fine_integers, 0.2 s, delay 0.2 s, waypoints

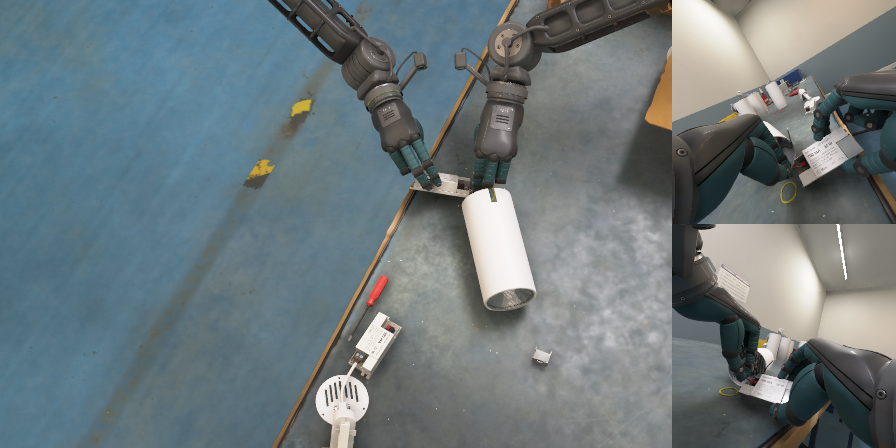R 469 201 35, 35 65 -67, 70 29 65, 34, tips 15 22 124, 23 71 125, 6 71 125, -10 43 56. L 456 278 40, 39 0 -92, -89 -27 -38, 0, tips 15 -41 124, 16 -52 125, 6 -44 73, -10 -40 65. Base. Camera 1242 498 1352, -42 -27 -87, -42 90 -8
46932,20057,3500,-13666,-25201,-12700,3413,1527,2199,12425,2292,7144,12546,626,7079,12489,-995,4340,5557,45577,27795,3976,-22783,17346,-4706,0,1506,-4146,12445,1649,-5220,12540,605,-4369,7307,-982,-4040,6513,0,0,0

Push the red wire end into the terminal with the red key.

46884,20039,3493,-13657,-25216,-12689,1904,1700,5095,11528,2174,5583,12148,610,5789,12074,-994,4280,5582,45543,27728,3964,-22785,17355,-4709,0,1605,-4698,12267,1758,-4652,12356,605,-4371,6889,-982,-4041,6096,-1,-9,-3
